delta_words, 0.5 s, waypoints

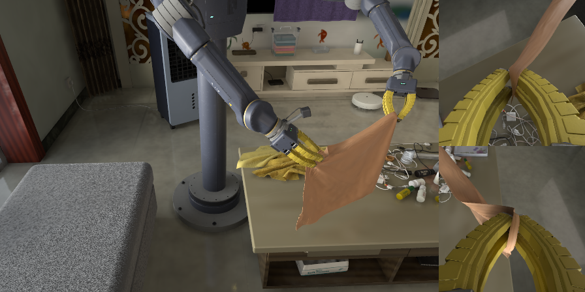R 289 562 760, 81 57 -14, -17 0 -98, 0. L 630 564 1002, -23 74 -63, -94 0 34, 0. Camera 1455, 0 56 83, 100 1 0

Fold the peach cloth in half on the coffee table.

R right 0 L right 0
